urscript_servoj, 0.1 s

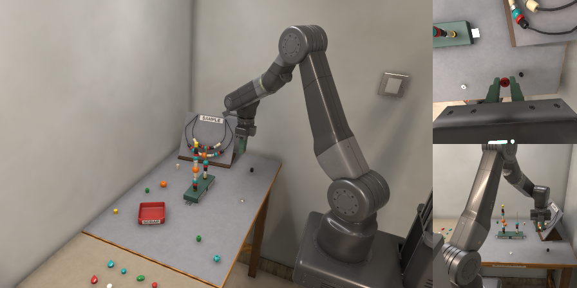R joints 30 45 81 0 54 -30, 487 -321 129, 0 0 -100, 1 -100 0, 19. Torso joints 443. Base. Camera 162 775 748, 33 -82 -47, -91 -40 5
servoj([0.5206, 0.7785, 1.4180, -0.0029, 0.9444, -0.5265])
rq_move(210)
set_torso([0.443])
set_base([0.000, 0.000, 0.0000])

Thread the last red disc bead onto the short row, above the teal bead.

servoj([0.4352, 0.7381, 1.3783, 0.0025, 1.0258, -0.4447])
rq_move(218)
set_base([0.000, 0.000, 0.0002])
